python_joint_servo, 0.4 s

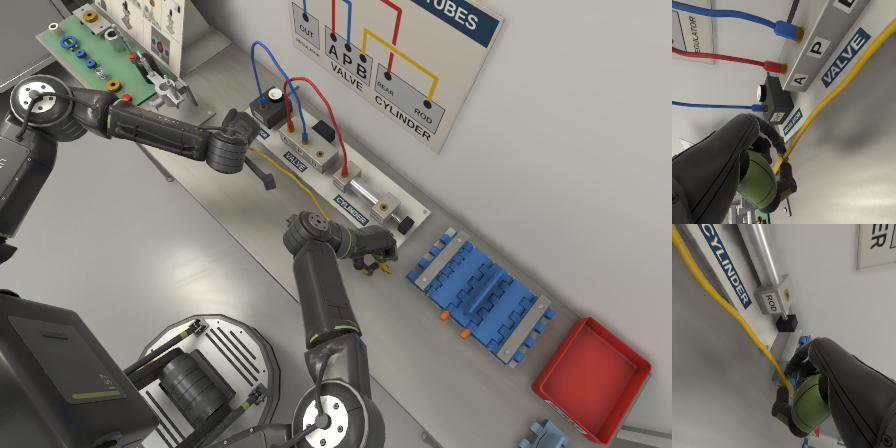R joints 108 27 -119 92 -123 85 -120, 581 -234 51, -5 -61 -79, 100 -5 -2, 2, tips 18 34 106, 19 57 107, 7 45 64, -10 42 57, -22 41 52. L joints 101 25 -109 87 56 -97 63, 572 223 52, -15 57 -81, -97 -24 2, 2, tips 18 -34 106, 20 -57 107, 7 -44 64, -10 -43 57, -22 -41 52. Torso joints 325. Base. Camera 363 -298 789, 28 25 -93, 69 -73 1
right.servo_j([1.888, 0.467, -2.078, 1.603, -2.138, 1.477, -2.103])
right.gripper.move(0.002)
right.move_thumb(0.018, 0.034, 0.106)
right.move_index(0.019, 0.057, 0.107)
right.move_middle(0.007, 0.045, 0.064)
right.move_ring(-0.010, 0.042, 0.057)
right.move_little(-0.022, 0.041, 0.052)
left.servo_j([1.767, 0.430, -1.898, 1.515, 0.978, -1.693, 1.095])
left.gripper.move(0.002)
left.move_thumb(0.018, -0.034, 0.106)
left.move_index(0.020, -0.057, 0.107)
left.move_middle(0.007, -0.044, 0.064)
left.move_ring(-0.010, -0.043, 0.057)
left.move_little(-0.022, -0.041, 0.052)
torso.move(0.325)
base.move(0.000, 0.000, 0.000)

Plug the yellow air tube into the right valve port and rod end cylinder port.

right.servo_j([1.903, 0.539, -1.977, 1.549, -2.028, 1.420, -2.077])
right.gripper.move(0.000)
right.move_thumb(0.018, 0.044, 0.101)
right.move_index(0.020, 0.048, 0.102)
right.move_middle(0.007, 0.044, 0.063)
right.move_ring(-0.010, 0.043, 0.056)
right.move_little(-0.022, 0.042, 0.051)
left.servo_j([1.781, 0.426, -1.800, 1.419, 1.083, -1.702, 1.262])
left.gripper.move(0.000)
left.move_thumb(0.019, -0.044, 0.101)
left.move_index(0.020, -0.048, 0.102)
left.move_middle(0.007, -0.044, 0.063)
left.move_ring(-0.010, -0.043, 0.056)
left.move_little(-0.022, -0.042, 0.051)
